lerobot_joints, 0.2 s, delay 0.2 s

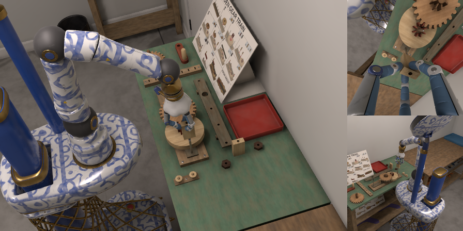R joints -58 -3 -70 126 -4 51 -10, 384 -82 1036, 7 -1 -100, 100 0 7, 18, tips 0 -15 145, 15 9 146, -16 9 146. Torso joints 544. Base. Camera 268 -951 2092, 7 66 -75, 96 -25 -13
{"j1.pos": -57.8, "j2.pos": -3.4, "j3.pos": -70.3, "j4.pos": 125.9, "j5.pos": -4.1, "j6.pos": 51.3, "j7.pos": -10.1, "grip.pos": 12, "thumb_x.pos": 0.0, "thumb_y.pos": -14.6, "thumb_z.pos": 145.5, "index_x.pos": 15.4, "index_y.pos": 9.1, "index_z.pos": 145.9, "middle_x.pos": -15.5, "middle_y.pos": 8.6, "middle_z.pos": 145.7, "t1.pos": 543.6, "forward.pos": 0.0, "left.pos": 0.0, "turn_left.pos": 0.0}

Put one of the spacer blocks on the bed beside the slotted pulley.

{"j1.pos": -57.8, "j2.pos": -0.1, "j3.pos": -71.9, "j4.pos": 126.8, "j5.pos": 0.0, "j6.pos": 49.3, "j7.pos": -14.2, "grip.pos": 2, "thumb_x.pos": 0.0, "thumb_y.pos": -12.6, "thumb_z.pos": 144.4, "index_x.pos": 3.5, "index_y.pos": 6.8, "index_z.pos": 140.9, "middle_x.pos": -3.5, "middle_y.pos": 6.6, "middle_z.pos": 140.7, "t1.pos": 543.6, "forward.pos": 0.0, "left.pos": 0.0, "turn_left.pos": 0.0}
